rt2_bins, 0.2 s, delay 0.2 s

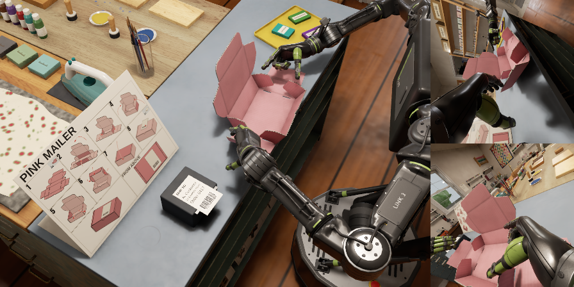R 440 -145 958, 14 95 -27, 99 -15 -2, 72, tips 15 -13 123, 15 104 124, 6 43 74, -10 40 66, -21 39 60. L 499 222 964, 57 -16 -81, 7 99 -14, 80, tips 15 1 125, 21 -94 126, 4 -95 125, -13 -95 121, -27 -95 107. Base. Camera 341 941 1955, 18 -59 -79, -96 -28 -1

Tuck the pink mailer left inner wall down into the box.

0 129 130 128 132 128 127 65 128 128 128 128 128 128 128 128 128 128 128 128 128 128 128 130 131 123 128 123 127 41 128 128 128 128 128 128 128 128 128 128 128 128 128 128 128 128 128 128
